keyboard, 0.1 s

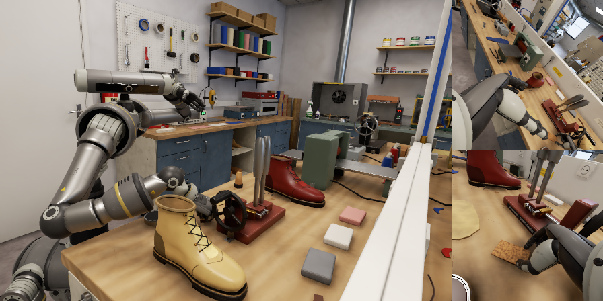R -42 421 802, 3 91 41, 100 0 -8, 13, tips 14 21 104, 14 56 105, 5 37 57, -8 34 51, -18 33 46. L -139 77 1201, 34 39 -86, -83 -30 -46, 81, tips 13 10 103, 18 -89 104, 3 -89 105, -11 -90 102, -24 -88 86. Camera 441, 1 23 97, 100 -5 0

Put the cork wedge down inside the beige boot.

R> a3 r14 w1 x13 thumb 0 -3 1 index -1 3 1 little -1 0 -1
